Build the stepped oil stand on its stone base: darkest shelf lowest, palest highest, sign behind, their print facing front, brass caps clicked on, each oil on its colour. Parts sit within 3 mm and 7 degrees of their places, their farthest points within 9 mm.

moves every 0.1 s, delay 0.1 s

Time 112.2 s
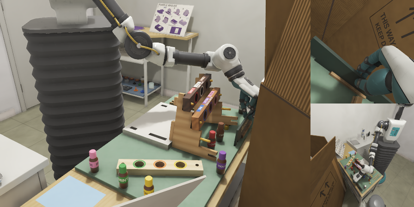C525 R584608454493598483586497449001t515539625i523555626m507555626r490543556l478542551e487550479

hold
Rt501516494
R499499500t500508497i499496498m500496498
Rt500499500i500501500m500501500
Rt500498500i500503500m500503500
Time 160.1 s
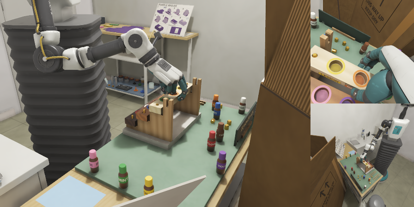C525 R518589457514597521585499447039t516519624i523573625m506573626r490543555l478542550e413561473

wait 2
R499500501t500512498i500494499m500494498
Rt500504500i500498500m500498500
Rt500499500i500501500m500501500
Rt500497500i500503500m500503500
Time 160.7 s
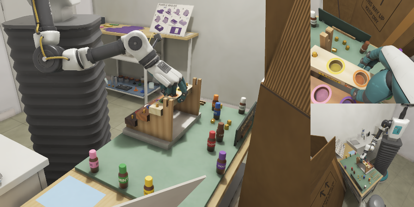C525 R518590457514597521585499447040t516518625i524574626m506573626r490543555l478542550e413561473

Rt500495500i500505500m500505500
Rt500494500i500507500m500508500r500499504l500499503
Rt499497500i500504500m500505500
Rr500498507l501498506
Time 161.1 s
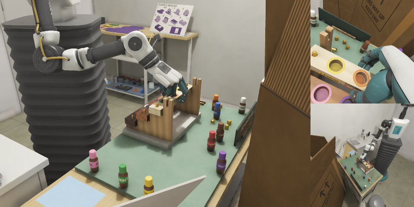C525 R518591457514597521585499447052t516513625i524580626m506580626r490542557l478541552e412561473

R500497501r500499503l500499503
R500490501499501500500
R502482500497502501500r500500502l500500502
R508476494493504504500
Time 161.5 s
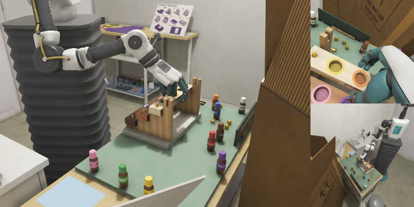C525 R518589457514597520584499446053t515513625i524580625m506581626r490541561l478540556e413561473

R515476486490507508500
R522481478488509510500r500500502l501500502
R525488473487509510500t500506500i500494500m500493500r500500503l501499502
R523498472486509511500t500512500i500488500m500487500
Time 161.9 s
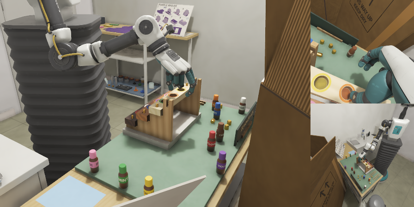C525 R523581450505600506579500439053t515513625i524580626m506581626r490541564l478540558e425560477

R519507474486509511500t500512500i500488500m500487500
R515514480487509511500t500511500i500489500
R512518485488509511500t500504500i500494500m500494500
R508517492491507509500t500504500
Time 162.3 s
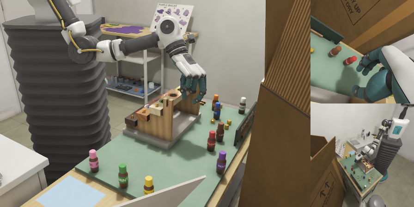C525 R530585439489599490571500429026t515526625i524567626m506567626r490541566l479539559e441555480

R504513496493505506500t500502499i500498499m500497499
R501507499496502503500t501508498i500496499m500495498r500500498l500501499
R499501500t500501500i500499500m500500499r500499500l500501500
Ri500501500m500501500
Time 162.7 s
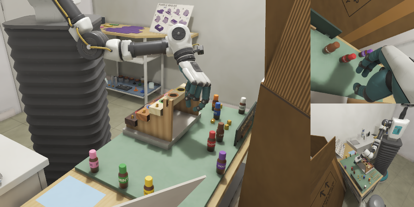C525 R532590437481597483567500425017t515531624i524563625m506562625r490541565l479539559e447552484

Rr500500501l500500501
Rt500499500i500501500
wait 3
R498498501
hold
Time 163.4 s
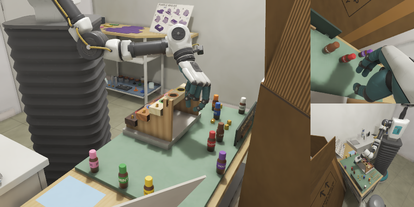C525 R532590437481597483567500426020t515529624i524564625m506564625r490540566l478539560e447552484

hold
hold
B501500501
B506495510
B516488527
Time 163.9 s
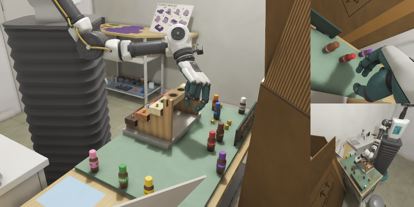C525 R532590437481597483567500426020t515529624i524564625m506564625r490540566l478539560e447552484

B527480545
B535476558
R506503499 B538473562
B536475559
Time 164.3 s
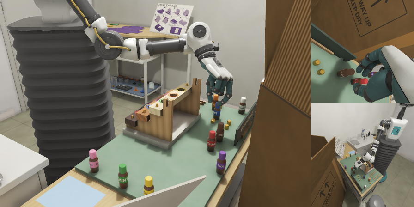C525 R556590447484597480576500436020t515529624i524564625m506564625r490540566l478539560e463551481

B530479550
B519486533
B507494514
hold
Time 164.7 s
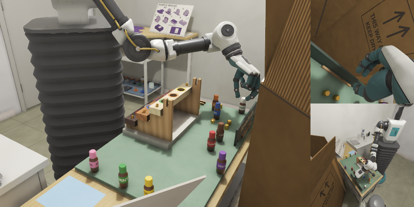C525 R579590458485596478584500446020t515529624i524564625m506564625r490540566l478539560e483552482

hold
hold
hold
hold
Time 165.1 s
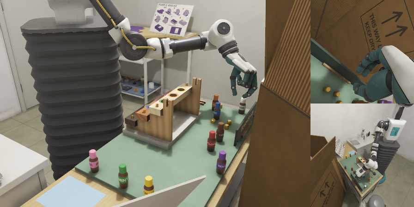C525 R576589459486597478584500445020t515529624i524564625m506564625r490540566l478539560e483552482

hold
hold
hold
hold
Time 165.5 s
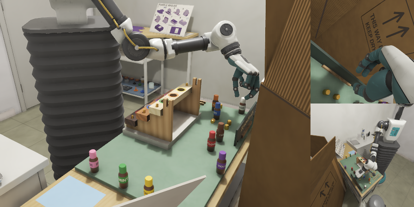C525 R578590458486597478584500445020t515529624i524564625m506564625r490540566l478539560e484552482

hold
R503502497
R508507493
R511515490
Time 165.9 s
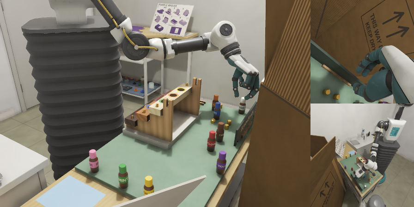C525 R578590458486597478584500446020t515529624i524564625m506564625r490540566l478539560e484552482

R512521489
R509521491
R506517494
R502508498
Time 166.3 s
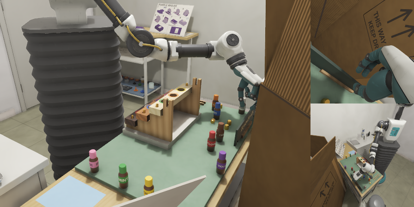C525 R583599454486597478584500445020t515529624i524564625m506564625r490540566l478539560e488549480

R500502500
hold
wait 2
R499505501
R499512501
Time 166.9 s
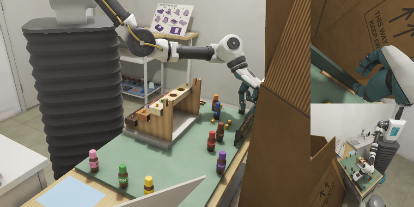C525 R583600453486597478584500445020t515529624i524564625m506564625r490540566l478539560e489548480

R498516501
R499515501t500505500i500496500m500496500
R499511501
R499506501i500496500m500496500
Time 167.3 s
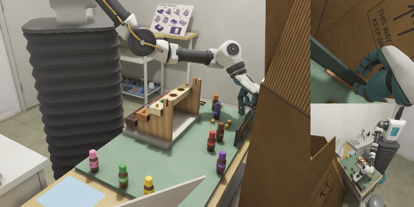C525 R583606453486597478584500445019t515530624i524564625m506564625r490540566l478539560e490548481

Rt500504500i500496500m500496500
Rt500504500i500496500m500496500
Ri500495500m500496500
Rt500504500i500495500m500495500
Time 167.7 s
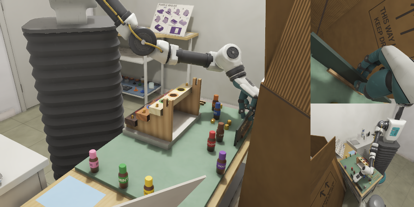C525 R583608453486597478584500445008t515536624i524558625m506558625r490540566l478539560e490547481

Rt500504500i500495500m500495500
Rt500499500i500500499m500498500
Rt500505498i499498499m500499499r500500499l500500499
R499492500t501511496i499496498m500498498r500500497l500500498
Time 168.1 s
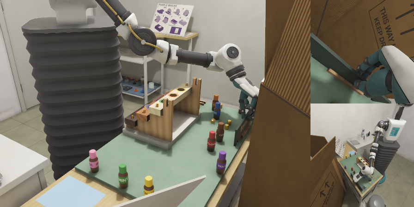C525 R583608453486597478584500445003t515536625i524555626m506555626r490540566l478539560e490547481

R499481500500499500500t501515495i499494498m500496497l501500497
R499465500500496500500t501513496m500495497r500500497
R497452501500492500500m499494497r500500497l501501497
R494445502500487500500i498493498r500500497
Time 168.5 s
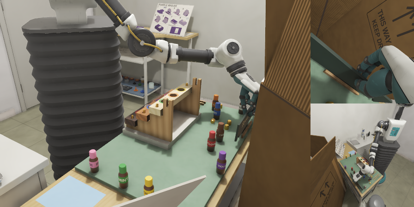C525 R583603453486597478585500447002t515539624i524555625m507555625r490540563l479539557e489548480

R492445503500482500500r500500497l500500498
R491452503500480500500r500500497l500500498
R491460503500479500500
R490467503500479501500r500501497l500501498
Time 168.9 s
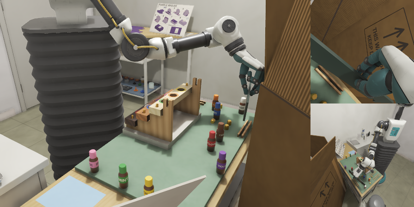C525 R581583454492597476594500466002t515538624i524555626m506555625r490540560l479540554e484551474

R489471503500479501500
R489474503500479500500
R489478503500479500500r499501499l500501498
R488480502500480500500
